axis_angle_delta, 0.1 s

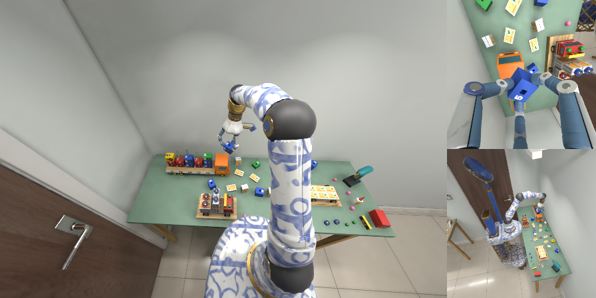R 517 156 259, -16 11 -98, -80 56 19, 38, tips 0 -23 143, 27 10 145, -28 12 146. Base. Camera 18 156 799, 66 4 -75, 6 -100 0

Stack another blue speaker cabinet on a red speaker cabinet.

position: 0.2 6.6 0.0; rotation: 0.00 0.00 1.00 16.5; gripper: 2.3; thumb: 0.0 0.2 -0.1; index: -1.7 -0.3 -0.6; middle: 1.7 -0.5 -0.6
base: 0.0 0.0 0.0
